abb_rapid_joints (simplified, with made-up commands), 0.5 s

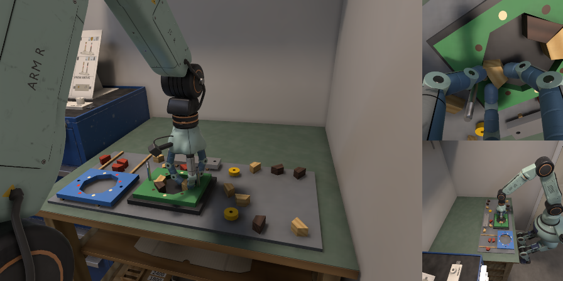R joints 4 14 115 2 42 -36, 399 -28 51, -3 1 -100, 87 50 -2, 21, tips 0 -17 145, 20 12 147, -15 6 145. Torso joints 190. Base. Camera -138 -256 417, 87 27 -41, 28 -96 -4
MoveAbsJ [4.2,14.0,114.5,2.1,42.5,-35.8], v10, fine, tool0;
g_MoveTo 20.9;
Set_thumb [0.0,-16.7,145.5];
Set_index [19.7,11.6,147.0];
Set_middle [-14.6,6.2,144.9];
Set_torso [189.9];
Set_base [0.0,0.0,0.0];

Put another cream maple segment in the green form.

MoveAbsJ [4.2,14.1,114.6,2.1,42.4,-35.8], v10, fine, tool0;
g_MoveTo 26.1;
Set_thumb [0.0,-20.7,145.7];
Set_index [22.3,12.9,147.4];
Set_middle [-17.5,8.1,145.1];
Set_base [0.1,0.0,0.0];
